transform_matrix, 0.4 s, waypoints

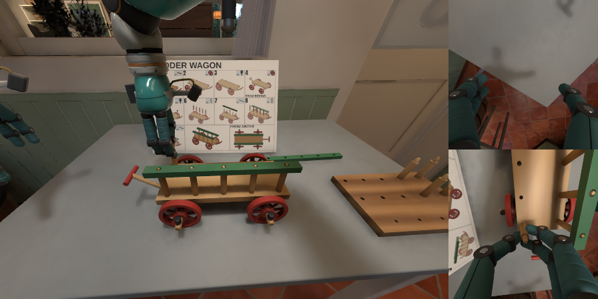R 470 102 861, -7 -1 -100, -100 0 7, 0, tips 0 -9 145, 12 12 148, -12 2 144. L 439 379 881, 1 0 -100, -85 -53 0, 118, tips 0 69 145, 12 -67 147, -12 -67 147. Base. Head -3 36. Camera 196 -5 1051, 81 -4 -58, -5 -100 0
right matrix: 0.003 -0.998 -0.066 0.470 -1.000 -0.002 -0.014 0.102 0.014 0.066 -0.998 0.861; gripper: 0.000; thumb: 0.000 -0.009 0.145; index: 0.012 0.012 0.148; middle: -0.012 0.002 0.144
left matrix: 0.534 -0.846 0.007 0.439 -0.846 -0.534 -0.003 0.379 0.006 -0.004 -1.000 0.881; gripper: 0.118; thumb: 0.000 0.069 0.145; index: 0.012 -0.067 0.147; middle: -0.012 -0.067 0.147
base: 0.000 0.000 0.000
head: -0.051 0.620

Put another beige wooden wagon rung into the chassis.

right matrix: 0.002 -0.998 -0.065 0.470 -1.000 -0.001 -0.014 0.102 0.014 0.065 -0.998 0.855; thumb: 0.000 -0.002 0.142; index: 0.012 -0.002 0.142
left thumb: 0.000 0.068 0.145
head: -0.053 0.619
